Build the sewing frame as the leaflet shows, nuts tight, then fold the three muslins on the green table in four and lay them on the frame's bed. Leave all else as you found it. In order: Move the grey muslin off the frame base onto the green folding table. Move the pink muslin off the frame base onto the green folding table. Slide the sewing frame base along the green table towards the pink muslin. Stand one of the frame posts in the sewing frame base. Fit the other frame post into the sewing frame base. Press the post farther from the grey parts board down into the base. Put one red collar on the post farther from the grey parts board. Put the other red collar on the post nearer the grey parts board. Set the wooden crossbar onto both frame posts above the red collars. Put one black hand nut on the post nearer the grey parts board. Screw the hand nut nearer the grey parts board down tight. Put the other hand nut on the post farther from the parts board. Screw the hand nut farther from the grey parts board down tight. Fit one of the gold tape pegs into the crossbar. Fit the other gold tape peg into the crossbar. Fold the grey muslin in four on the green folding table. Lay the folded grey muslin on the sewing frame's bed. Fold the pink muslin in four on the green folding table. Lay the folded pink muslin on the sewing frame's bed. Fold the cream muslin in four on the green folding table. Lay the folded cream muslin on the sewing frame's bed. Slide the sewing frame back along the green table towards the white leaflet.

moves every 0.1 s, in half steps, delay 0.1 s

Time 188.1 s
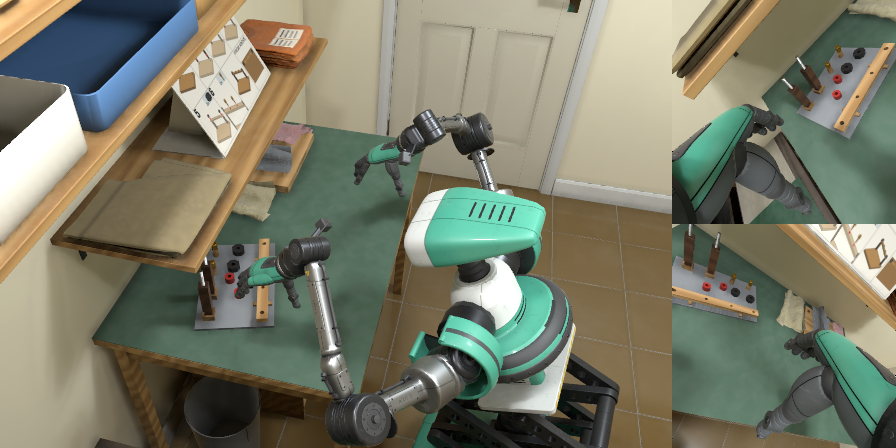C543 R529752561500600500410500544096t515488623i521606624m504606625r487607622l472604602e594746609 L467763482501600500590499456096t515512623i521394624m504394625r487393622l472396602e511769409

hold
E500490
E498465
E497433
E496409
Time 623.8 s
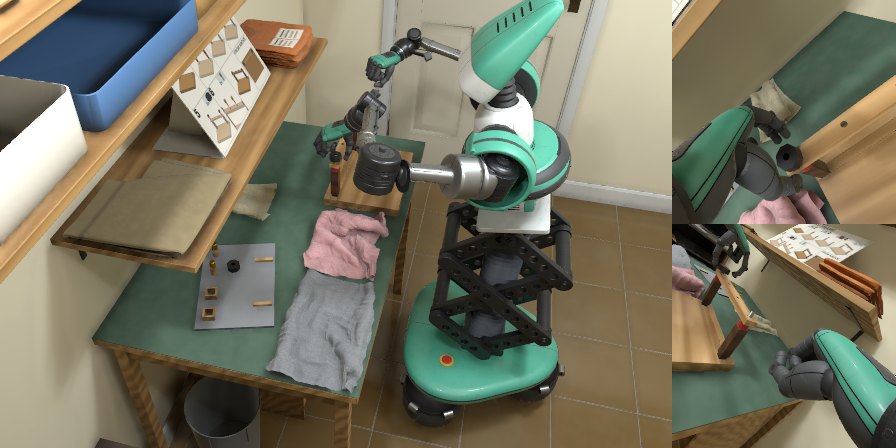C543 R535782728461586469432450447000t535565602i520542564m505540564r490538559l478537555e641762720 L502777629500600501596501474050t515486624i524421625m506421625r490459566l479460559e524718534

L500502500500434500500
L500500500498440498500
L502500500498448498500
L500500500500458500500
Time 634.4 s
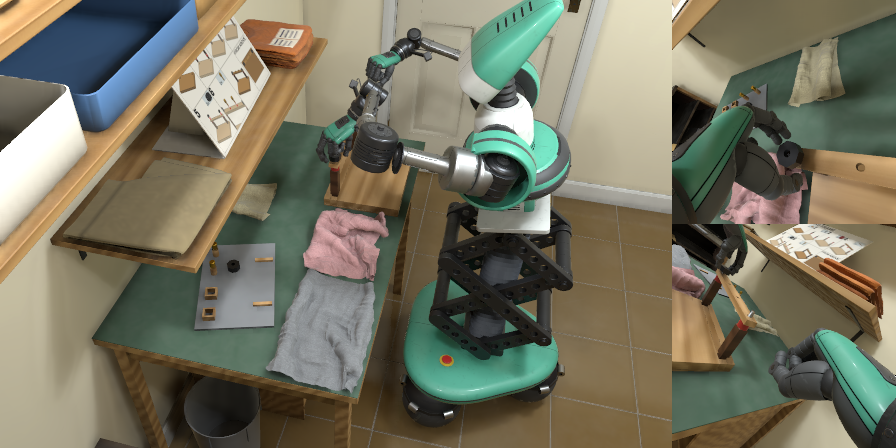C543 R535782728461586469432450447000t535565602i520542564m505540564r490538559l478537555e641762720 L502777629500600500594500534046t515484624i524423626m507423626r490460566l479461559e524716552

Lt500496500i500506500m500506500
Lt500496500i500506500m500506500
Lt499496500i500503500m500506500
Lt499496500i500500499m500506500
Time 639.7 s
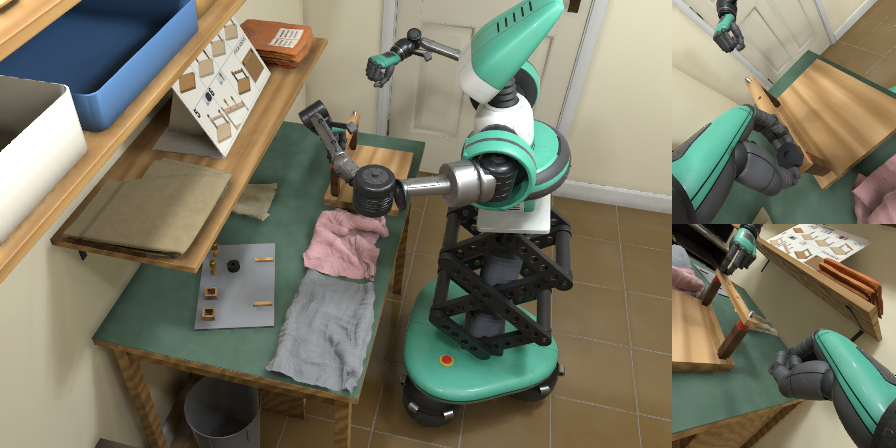C543 R535782728461586468432450447000t535565602i520542564m505540564r490538559l478537555e641762720 L502778629500600500458500409029t515477624i524432625m507433625r490457556l478458551e523733532

Lt500499500i501500500m499500500r500500499l500500499
Lt500501500i500499500m499499500
Lt500501500i500498500m500498500
Lt500502500i500498500m500497500
Lt500503500i500497500m500497500
Lt500508500i500492500m500491500r500501502l501500501
Lt500506500i500492500m500491500r500502506l501502505
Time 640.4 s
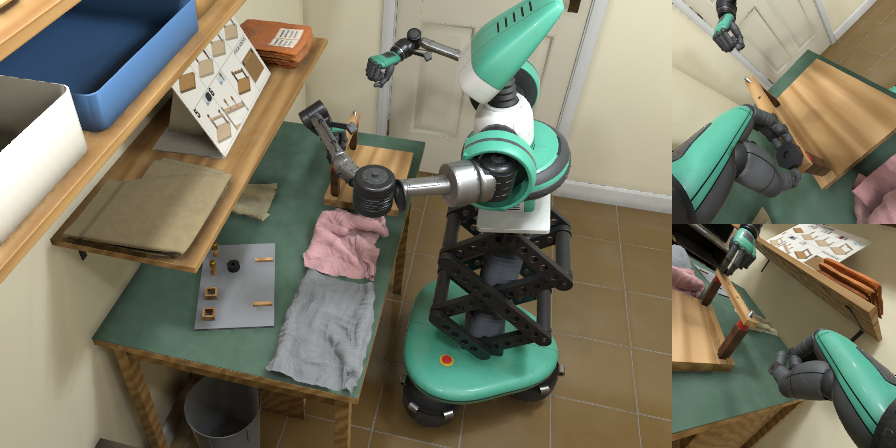C543 R535782728461586468432450447000t535565602i520542564m505540564r490538559l478537555e641762720 L502778629500600500458500409035t515480624i524429625m506430625r490457556l477458550e523733532

Lr500501505l501502504
Lr500501503l501502506
Lm500499500r500502503
Lr500502504l501501504
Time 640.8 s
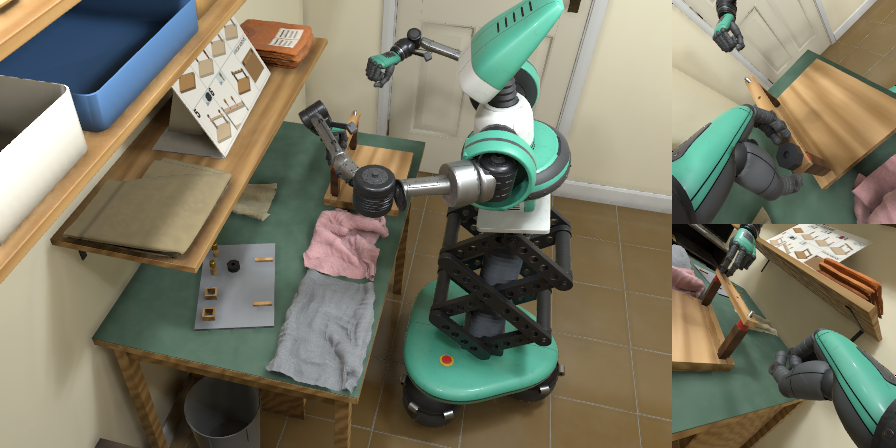C543 R535782728461586468432450447000t535565602i520542564m505540564r490538559l478537555e641762720 L502778629500600500458500409049t515485624i524421625m506421625r490459561l478460555e523733532

Lr500501503l500500502
Lr500500502l500500502
hold
Lr500499501
Lr500499501
L500500500500490500500
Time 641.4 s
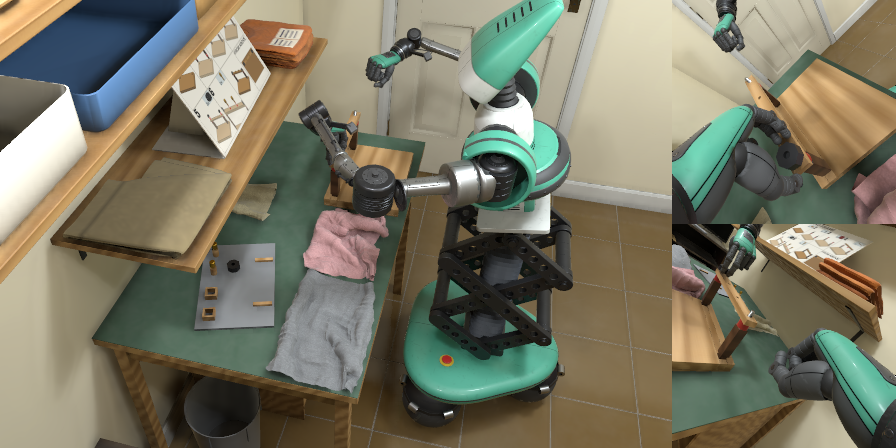C543 R535782728461586468432450447000t535565602i520542564m505540564r490538559l478537555e641762720 L502778629500600500458500409049t515486624i524421625m506421625r490461565l478461560e523733532

L500498500500474500500
L500498498500460500500
L502498498502450500500
L502498500502442500500e512472464
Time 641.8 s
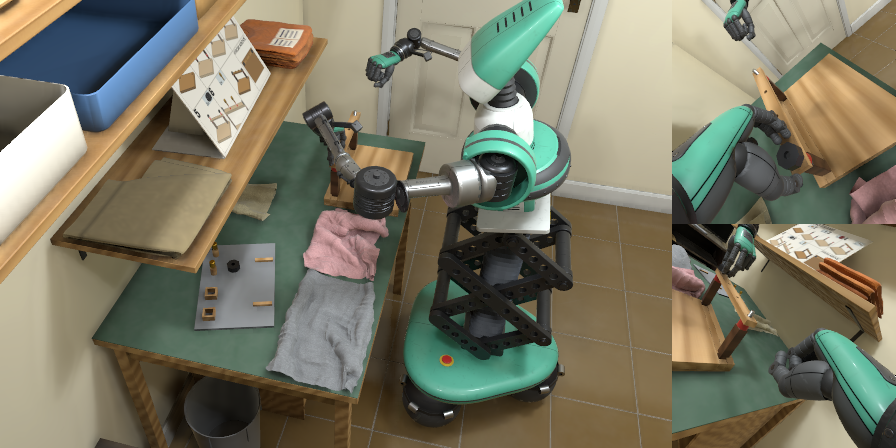C543 R535782728461586468432450447000t535565602i520542564m505540564r490538559l478537555e641762720 L502778629501600500473500404049t515486624i524421625m506421625r490460566l478461560e524732529

L502498500500436500500
L502498500500430500500
L502498500502426500500
L502498500502422500500
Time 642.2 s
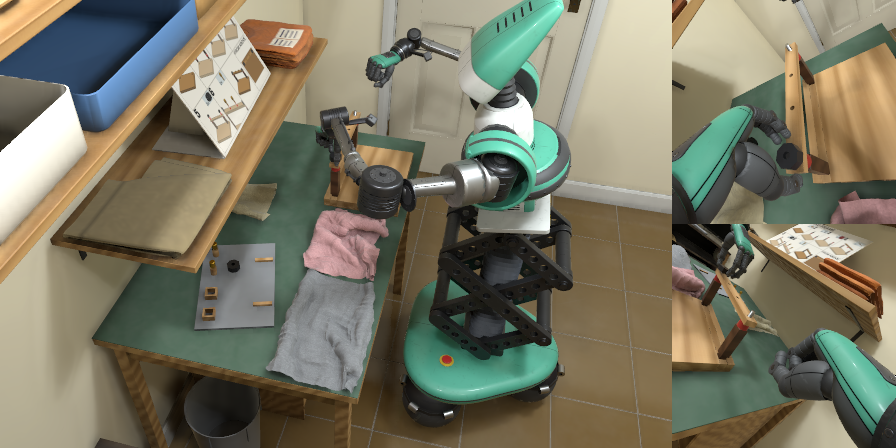C543 R535782728461586468432450447000t535565602i520542564m505540564r490538559l478537555e641762720 L502778629500600500517500401049t515486624i524421625m506421625r490460566l478461560e526725523

L502498500500420500500e502462514
L500500500500418500500
L500500500500416500500
L500498500500418500500e492474552
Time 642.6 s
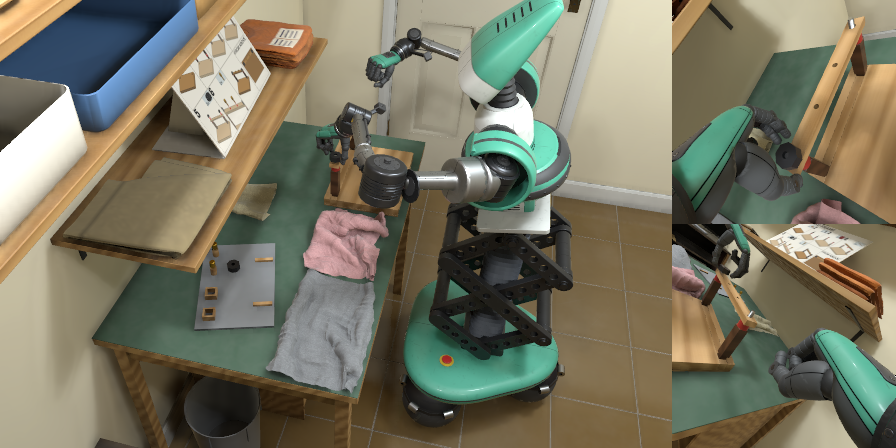C543 R535782728461586468432450447000t535565602i520542564m505540564r490538559l478537555e641762720 L502778629500600500567500426049t515486624i524421625m506421625r490460566l478461560e526718525

L500498500500420500500
L498498500500422500500
L500500500500426500500
L500502500498430500500e496488565
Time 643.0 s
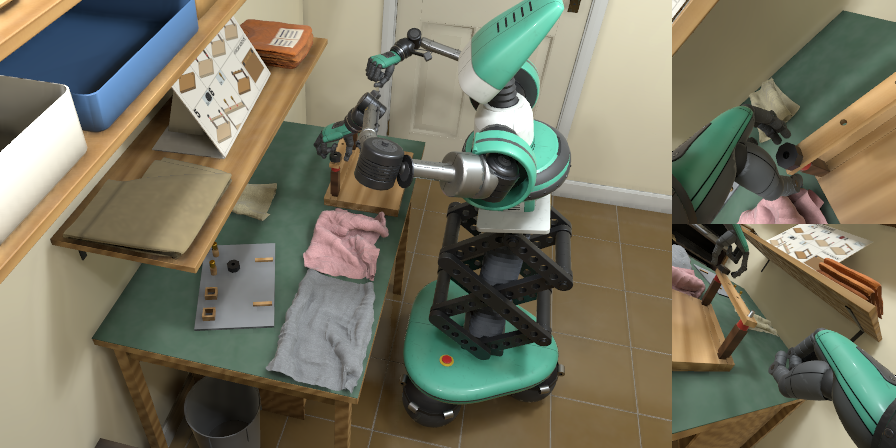C543 R535782728461586469432450447000t535565602i520542564m505540564r490538559l478537555e641762720 L502777629500600501596500473049t515486624i524421625m506421625r490460566l478461560e525715536

L502502500498436500500
L500498500500444500500
L502502500500452498500
L500500500500464498500
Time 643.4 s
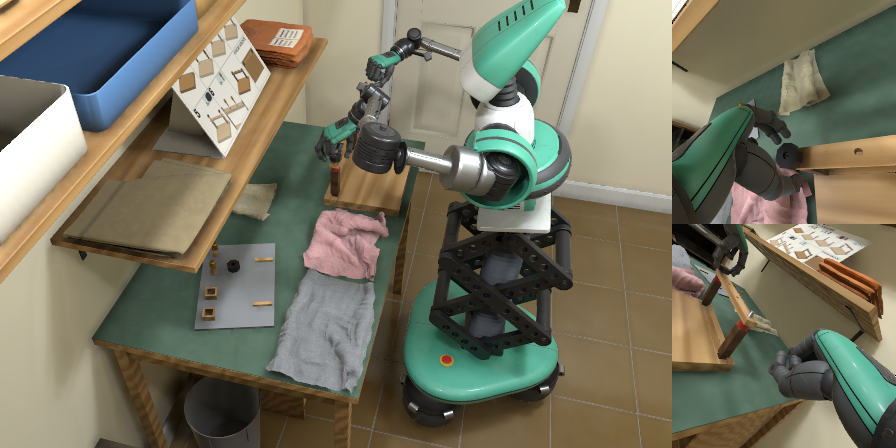C543 R535782728461586468432450447000t535565602i520542564m505540564r490538559l478537555e641762720 L502778629499600501598501519049t515486624i524421625m506421625r490460566l478461560e524714548

hold
hold
hold
Lt500497500i499503500m500503500
Lt500495500i499505500m500505500
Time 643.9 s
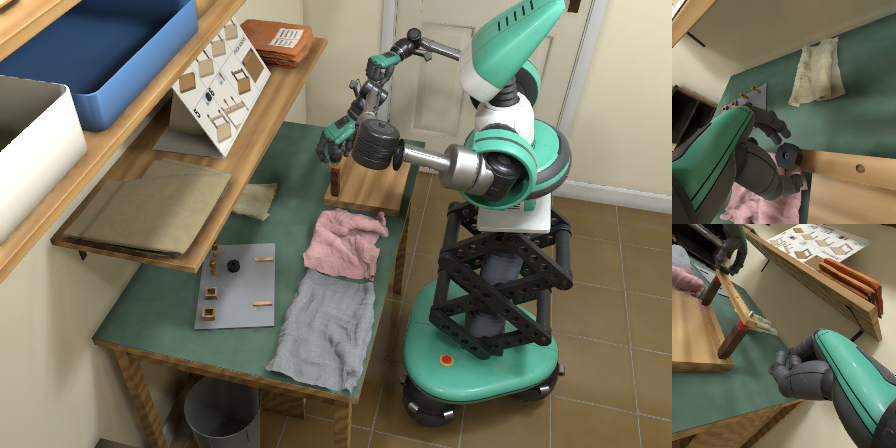C543 R535782728461586468432450447000t535565602i520542564m505540564r490538559l478537555e641762720 L502778629500600500594500534049t515486624i524421625m506421625r490460566l478461560e524714552

Lt500495500
Lt500495500i500505500m500505500
Lt500496500i500505500m500505500
Lt500496500i500505500m500505500
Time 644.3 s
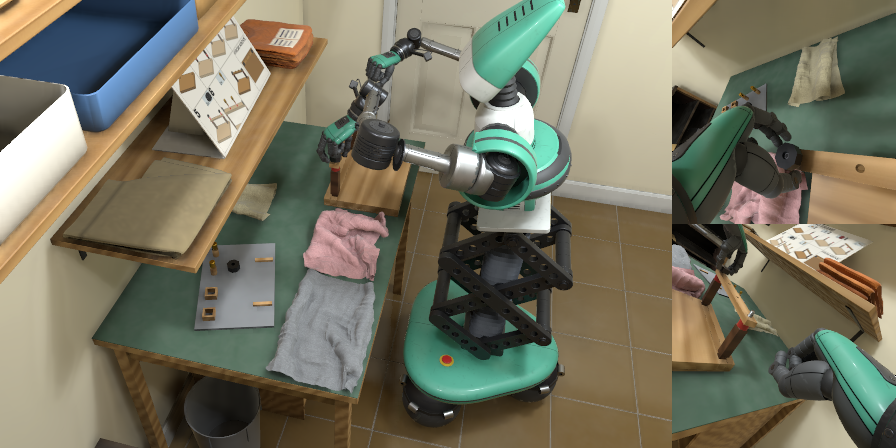C543 R535782728461586468432450447000t535565602i520542564m505540564r490538559l478537555e641762720 L502778629500600500594500534039t515481624i523426625m506426625r490460566l478461560e524714552

Lt500496500i500505500m500505500
Lt500495500i500505500m500505500
Lt500500499i500505500m501500500
Lt500496499i500501499m500502499
Lt500491498i500502499m500503498r500500498l501500498
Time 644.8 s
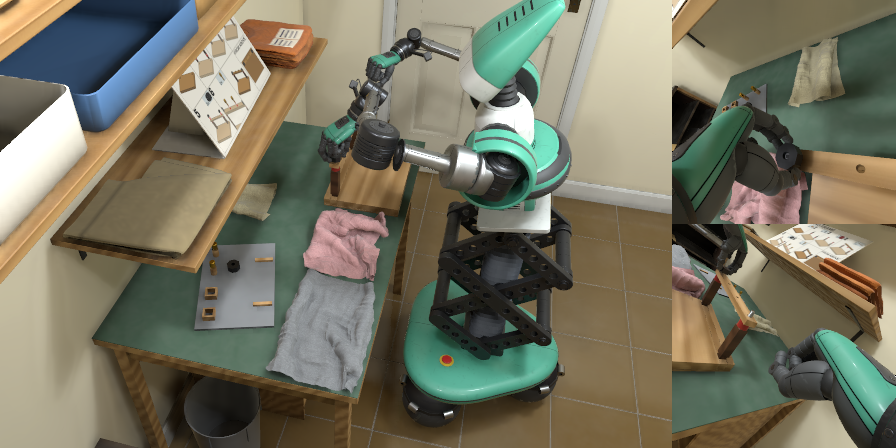C543 R535782728461586468432450447000t535565602i520542564m505540564r490538559l478537555e641762720 L502778629500600500594500534031t515478624i524432626m506431626r490460566l478461560e524714552

Lt501488498i499503499m500505498r500500497l501500497
Li499504499
Li499505499r500500497l501500497
Lr500500497
Ll501500497
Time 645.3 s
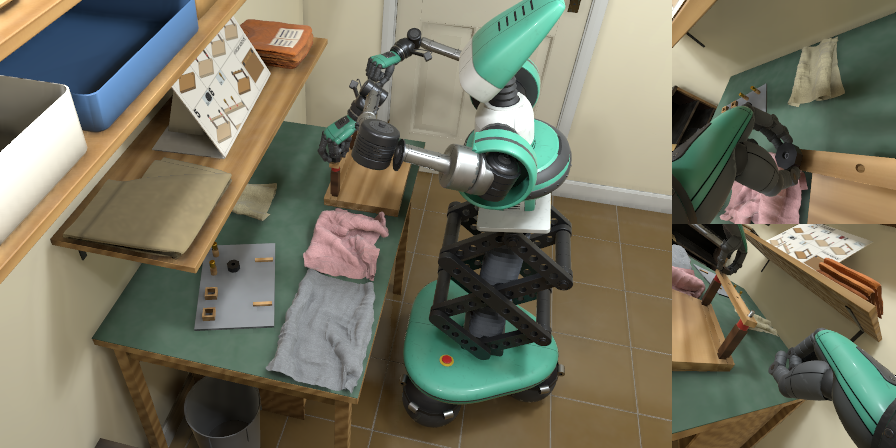C543 R535782728461586468432450447000t535565602i520542564m505540564r490538559l478537555e641762720 L502778629500600500594500534029t515476624i523432625m506432625r490460562l479461556e524714552

Lr500500497
L500498500500502500500
L500498500500516500500r500499497l500500498
L500500500500532500500e502488471
L500500500500540502500
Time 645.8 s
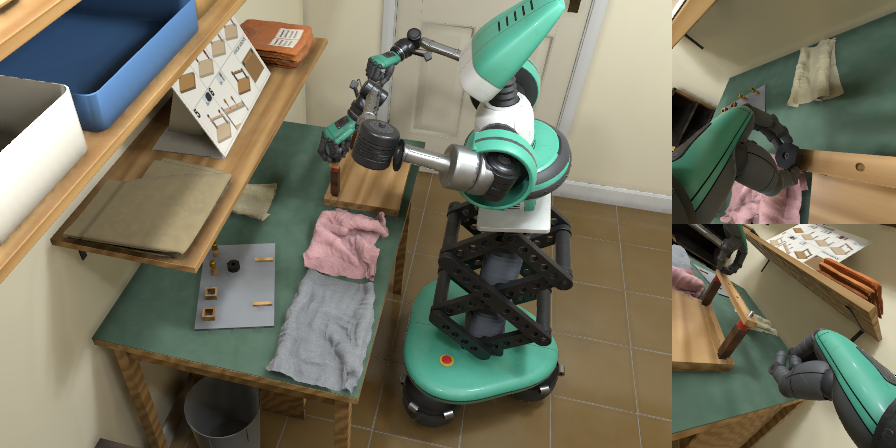C543 R535782728461586468432450447000t535565602i520542564m505540564r490538559l478537555e641762720 L502778629500600500595500530029t516477624i523432625m506432625r490460559l479461554e524714551

L502500500500540500500t500490498r499499499l500499499
L500500500500540500500
L500500500500542500500
L502500500500542500500r500499499l500499499
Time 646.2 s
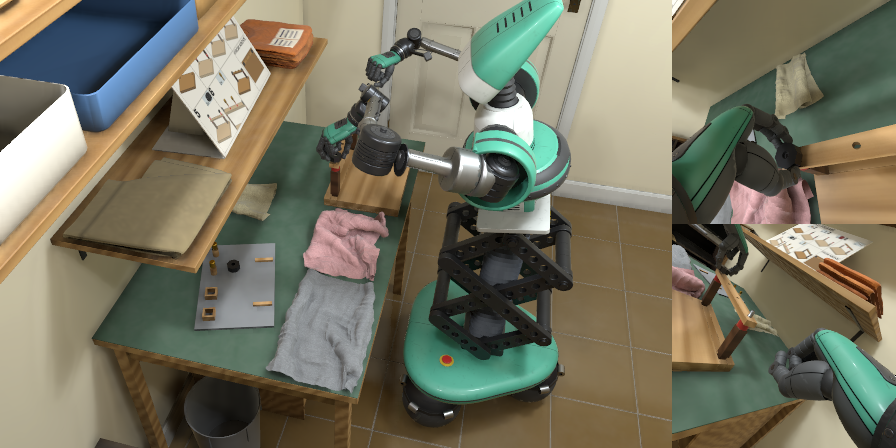C543 R535782728461586468432450447000t535565602i520542564m505540564r490538559l478537555e641762720 L502778629500600500600500502029t516476624i523432625m506432625r490459557l479460552e524713544

L502500500500542500500
L500500500500540500500
L500500500500540500500e505504465
L500500500500540500500
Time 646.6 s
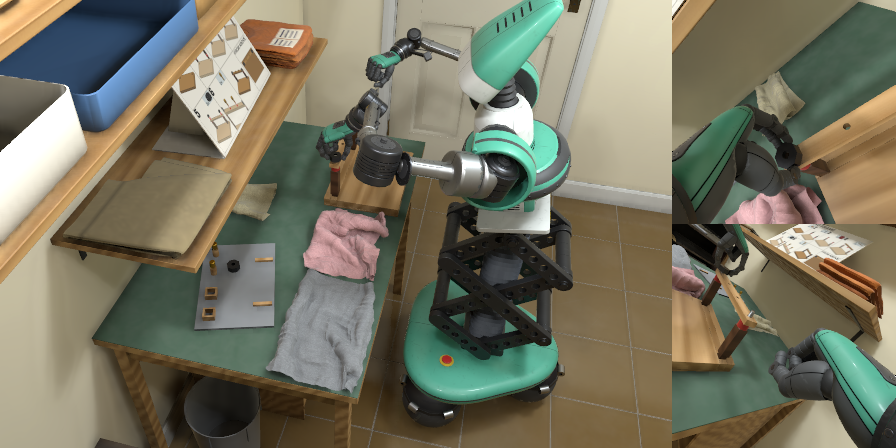C543 R535782728461586468432450447000t535565602i520542564m505540564r490538559l478537555e641762720 L502778629500600500596500472029t516476624i523432625m506432625r490458556l478459551e525715536

L500500500500542500500
L500500500502542500500
L500500500502540500500
L500500500500540500500
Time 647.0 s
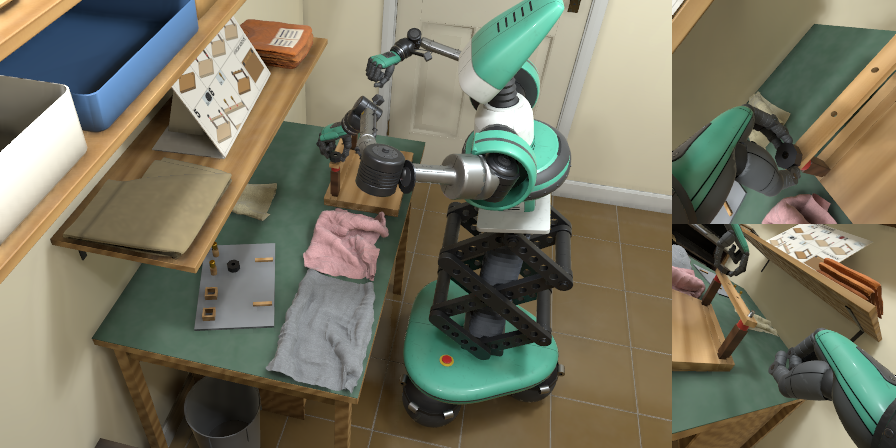C543 R535782728461586468432450447000t535565602i520542564m505540564r490538559l478537555e641762720 L502778629500600500584500446029t516476624i523432625m506432625r490458556l478459551e526717529

L500500500500540500500e505504481
L500500500500542500500
L500500500500542500500
L500500500500542500500
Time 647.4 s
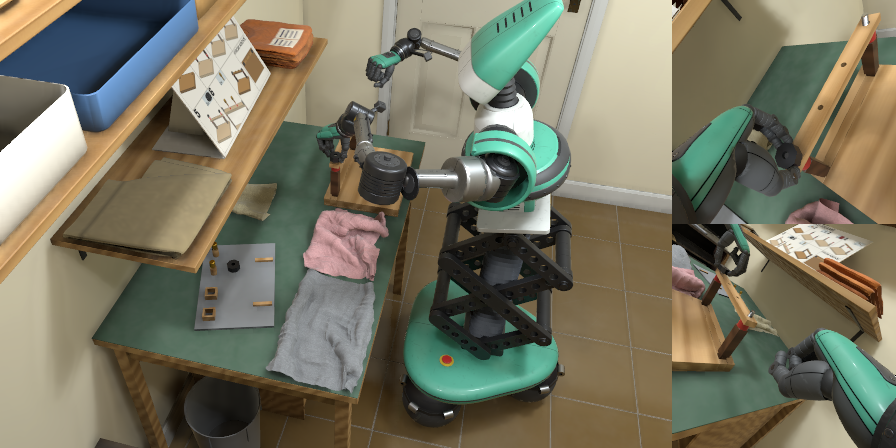C543 R535782728461586468432450447000t535565602i520542564m505540564r490538559l478537555e641763720 L502778629500600500565500424029t516476624i523432625m506432625r490458556l478459551e527718525

L500500500500540500500
L500500500500540500500
L500500500500542500500
L500500500500542500500
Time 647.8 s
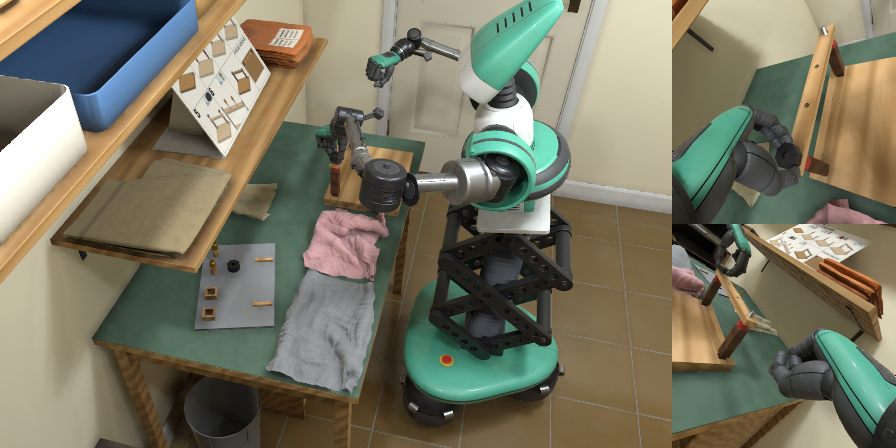C543 R535782728461586469432450447000t535565602i520542564m505540564r490538559l478537555e641762720 L502778629500600500540500408029t516476624i523432625m506432625r490458556l478459551e527721523

L500500500500542500500
L500500500500542500500
L500500500500542500500
L498500500500540500500e494516513
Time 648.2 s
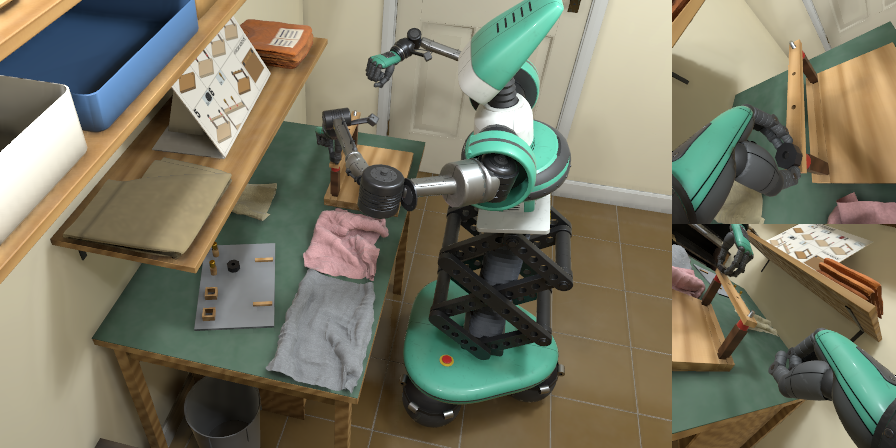C543 R535782728461586469432450447000t535565602i520542564m505540564r490538559l478537555e641762720 L502778629500600500511500401029t516476624i523432625m506432625r490458556l478459551e526726523

L498500500500540500500
L498500500500542500500t498490498i500504499r500499500l500499500
L500500502500542500500
L500500500500542500500
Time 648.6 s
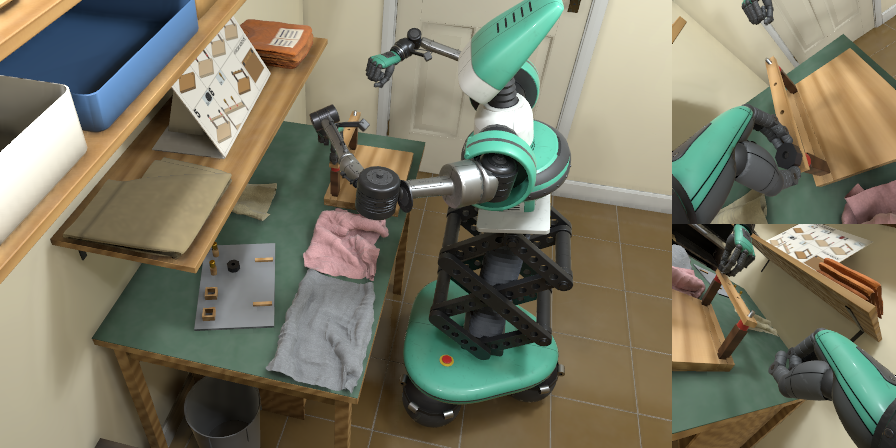C543 R535782728461586469432450447000t535565602i520542564m505540564r490538559l478537555e641762720 L502778629501600500482500402029t516476624i523432625m506432625r490458556l478459551e524730527

L500500500500538502500
L500500500500524500500
L498500500500510500500
hold
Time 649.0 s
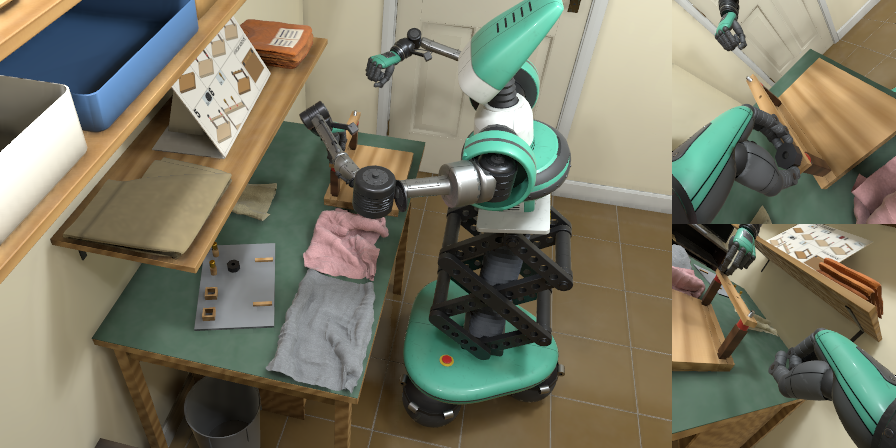C543 R535782728461586469432450447000t535565602i520542564m505540564r490538559l478537555e641762720 L502778629501600501458501409029t515476624i524432625m506432625r490457556l478458551e523733532

L500500500
Lt500493498i500503499m500504499
Lt500498500i500501500m500501500
Lt500501500i500499500m500499500
Lt500501500i500498500m500499500
Lt500502500i500498500m500498500
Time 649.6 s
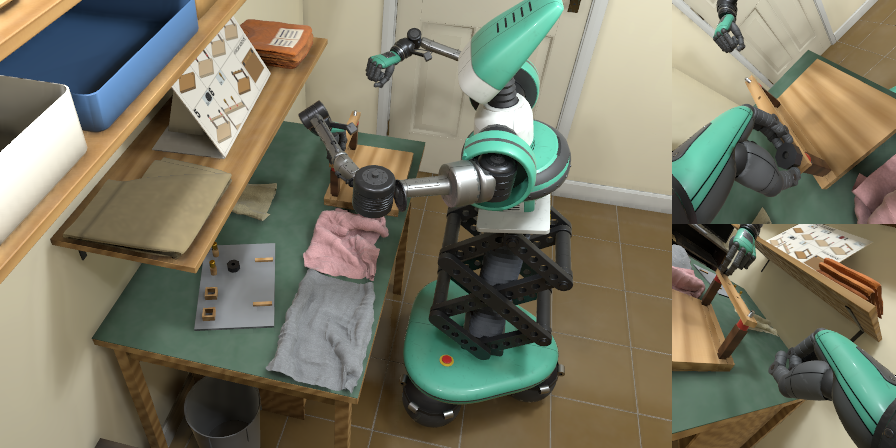C543 R535782728461586468432450447000t535565602i520542564m505540564r490538559l478537555e641762720 L502778629501600501458501409032t515478624i524431625m507430625r490457556l478458551e523733532

Lt500502500i500497500m500497500
Lt500505500i500494500m500494500r500501501l500501501
Lt500507500i500492500m500492500r500501504l500500503
Li500493500l501502505
Lm500496500r500501507l500501503
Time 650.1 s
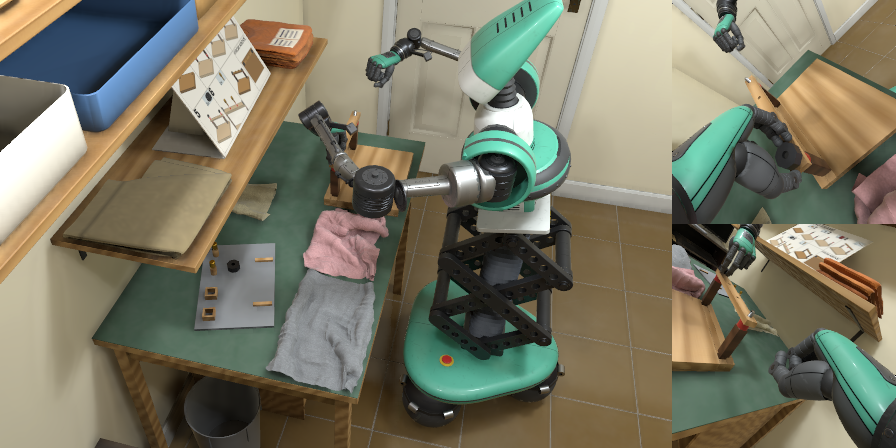C543 R535782728461586468432450447000t535565602i520542564m505540564r490538559l478537555e641762720 L502778629501600501458501409042t515482624i524425625m507425625r490458557l478459552e523733532

Ll501502504
Lr500501505
Lr500500502l501501503
Lr500500502
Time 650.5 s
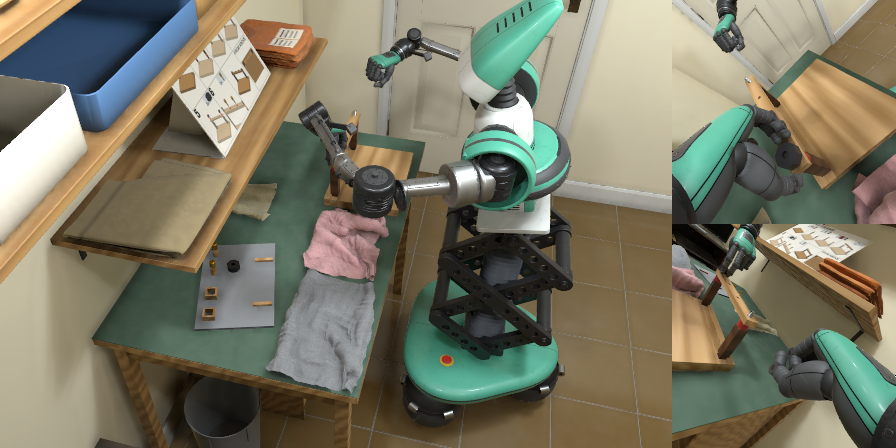C543 R535782728461586468432450447000t535565602i520542564m505540564r490538559l478537555e641762720 L502778629501600501458501409050t515486624i524421625m507421625r490459564l479461557e523733532

Ll500500502
Ll500500501
hold
L500500500500496500500
L500498500500482500500e504486487
L500498500500468500500
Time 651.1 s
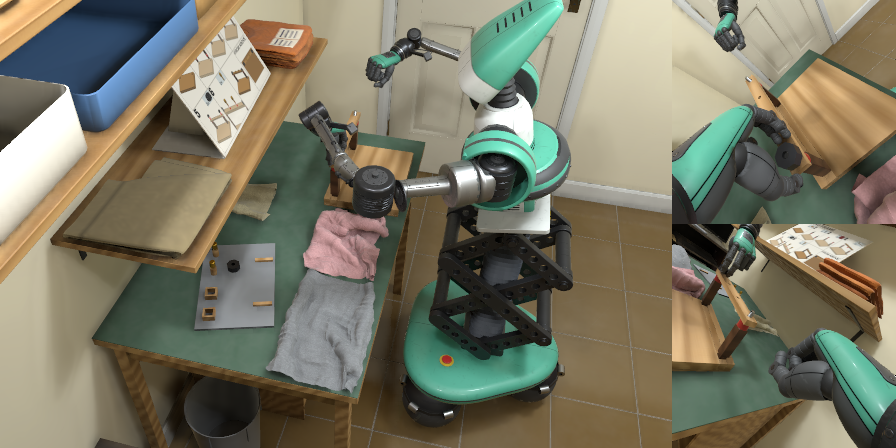C543 R535782728461586468432450447000t535565602i520542564m505540564r490538559l478537555e641762720 L502778629501600501460501409050t515486624i524421625m507421625r490459566l479461560e523733532

L502496498500454500500
L504500497500446500500
L500498500500438502500e511468470
L500500500500432500500
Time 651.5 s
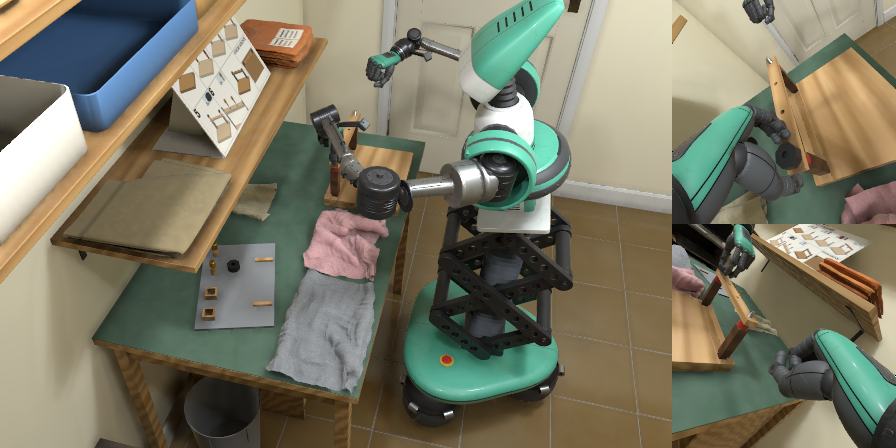C543 R535782728461586468432450447000t535565602i520542564m505540564r490538559l478537555e641762720 L502778629500600500492500400050t515486624i524421625m507421625r490459566l479461560e525729526

L502498500502428500500
L502498500502424500500e510454496
L504498499502420500500
L502498500500418500500
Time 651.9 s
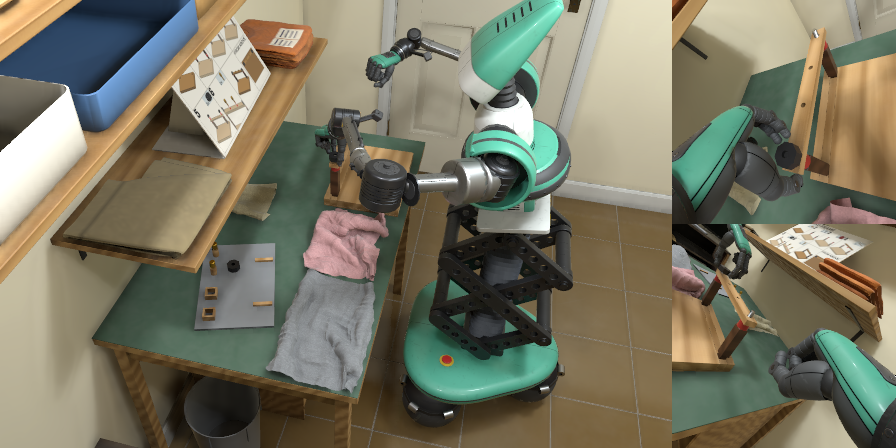C543 R535782728461586468432450447000t535565602i520542564m505540564r490538559l478537555e641762720 L502778629500600500543500410050t515486624i524421625m507421625r490459566l479461560e527721523

L500500500500418500500
L498498502500418500500e493472546
L500498500500418500500
L500498500500420500500
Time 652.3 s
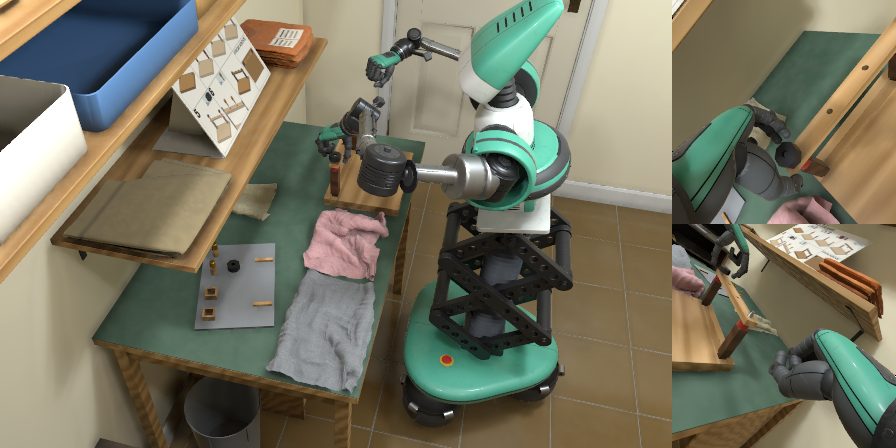C543 R535782728461586469432450447000t535565602i520542564m505540564r490538559l478537555e641762720 L502778629500600501585500448050t515486624i524421625m507421625r490459566l479461560e526715529

L500500500500424500500e490488566
L500500500500428500500
L500500500498434500500e496492565
L502500500498440498500
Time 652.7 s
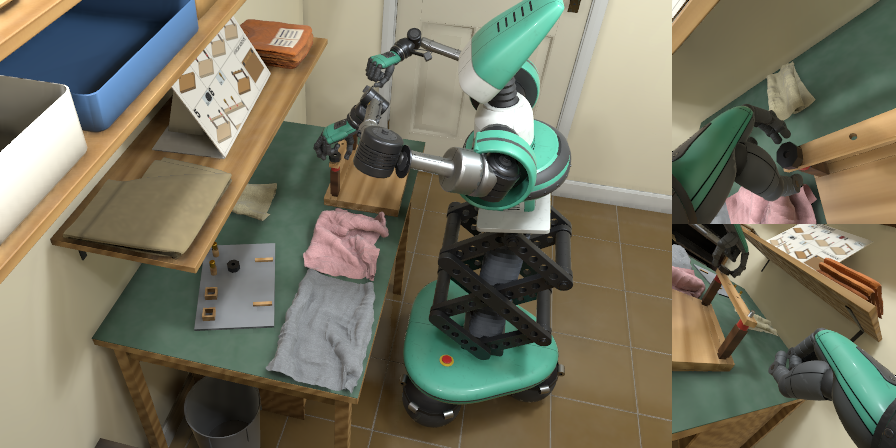C543 R535782728461586469432450447000t535565602i520542564m505540564r490538559l478537555e641762720 L502778629499600501600501498050t515486624i524421625m507421625r490459566l479461560e525712541

L500500500500448498500
L500500500500456500500e500502540
L500500498500474500500
hold
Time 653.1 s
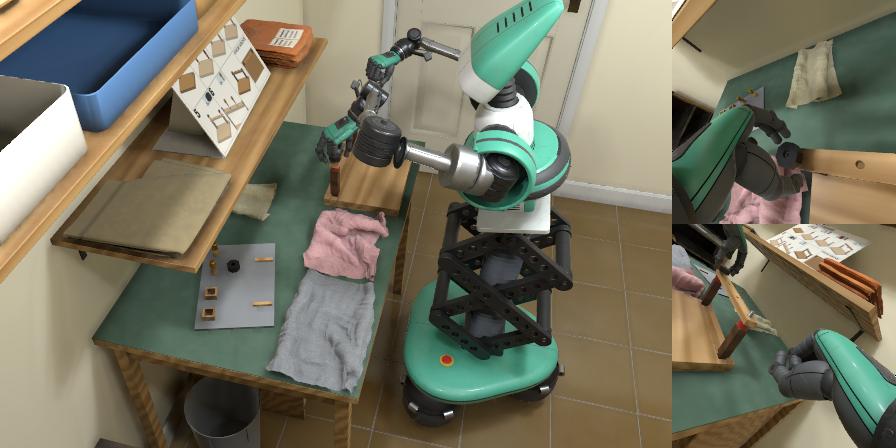C543 R535782728461586469432450447000t535565602i520542564m505540564r490538559l478537555e641762720 L502778629500600500594500533050t515486624i524421625m507421625r490459566l479461560e525712552

hold
hold
Lt500497500i500503500m500503500
Lt500495500i500505500m500505500
Lt500495500m500505500
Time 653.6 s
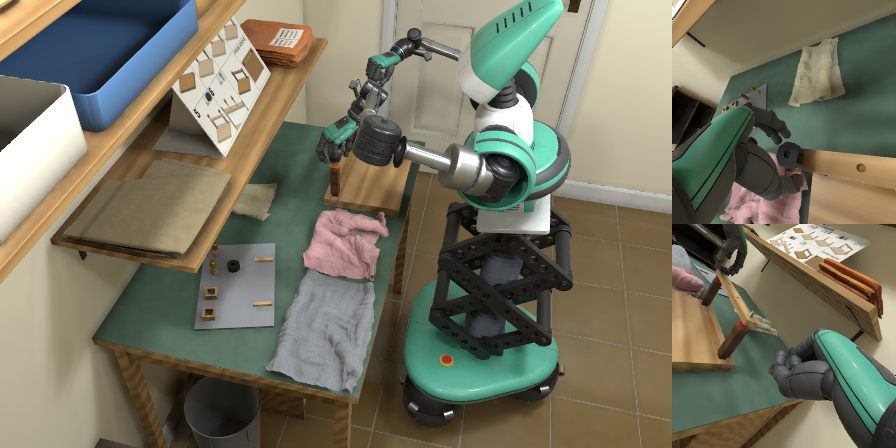C543 R535782728461586468432450447000t535565602i520542564m505540564r490538559l478537555e641763720 L502778629500600500594500534047t515485624i524422625m507422625r490459566l479461560e525712553

Lt500495500i500505500m500505500
Lt500496500i500505500m500505500
Lt500496500i500505500m500505500
Lt500496500i500505500m500505500
